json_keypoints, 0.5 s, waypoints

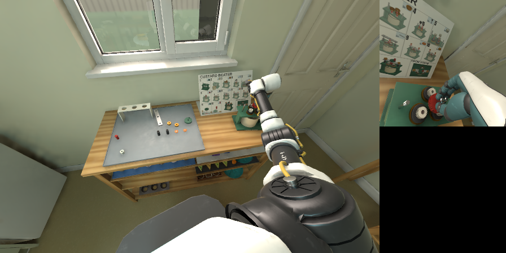R 474 -706 1038, -3 -4 -100, 61 -79 2, 3, tips 15 37 124, 24 55 125, 6 55 125, -10 43 56, -22 42 51. Base. Head -25 48. Camera 64 -40 1542, 60 -28 -75, -42 -91 0
{"arm": {"points": [477.6, -700.3, 1157.7, 467.3, -696.5, 1037.7, 481.3, -714.6, 1038.1], "thumb": [15.4, 37.0, 124.3], "index": [23.7, 54.7, 125.1], "middle": [6.2, 55.1, 125.2], "ring": [-10.3, 42.8, 55.7], "little": [-22.0, 42.2, 50.6]}, "base": [0.0, 0.0, 0.000], "head": [-0.438, 0.836]}

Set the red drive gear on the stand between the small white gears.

{"arm": {"points": [477.2, -699.9, 1144.7, 467.8, -697.5, 1024.6, 480.0, -713.3, 1025.0], "thumb": [14.4, 50.0, 119.3], "index": [22.5, 48.6, 123.2], "middle": [5.7, 47.8, 121.7], "ring": [-10.6, 43.1, 55.7], "little": [-21.5, 41.8, 50.7]}, "base": [-0.1, -0.1, 0.000]}
